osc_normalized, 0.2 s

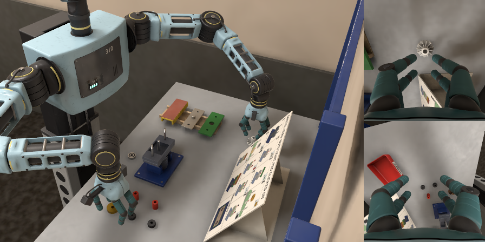R 431 -294 210, 0 0 -100, -100 0 0, 59, tips 19 -38 131, 19 38 131, -19 37 131, -19 -37 131. L 524 364 71, 0 0 -100, 98 17 0, 29, tips 19 22 131, 19 -22 131, -19 -22 131, -19 22 131. Base. Camera 940 -719 1035, -44 64 -63, 82 58 1

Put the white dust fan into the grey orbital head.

[0.000, 0.000, 0.000, 0.000, 0.000, 0.000, -0.07, 0.000, 0.000, 0.000, 0.000, 0.000, 0.000, 0.000, 0.000, 0.000, 0.000, 0.000, 0.000, 0.005, -0.002, -0.021, 0.000, 0.000, 0.000, 0.49, 0.000, 0.000, 0.000, 0.000, 0.000, 0.000, 0.000, 0.000, 0.000, 0.000, 0.000, 0.000, 0.000, 0.000, 0.000]
